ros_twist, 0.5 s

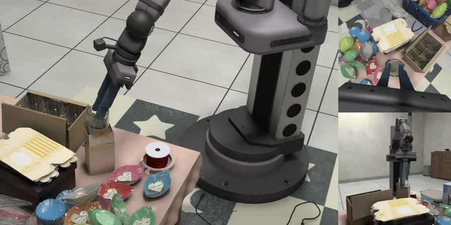R 608 167 198, 40 -4 -91, -9 -100 1, 27. Camera 959 1370 1091, -34 -74 -58, -92 39 5

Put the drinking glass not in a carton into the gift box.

twist: {linear: {x: 0.001, y: 0.000, z: -0.140}, angular: {x: 0.00, y: -0.01, z: 0.00}}
gripper: {position: 0.034}
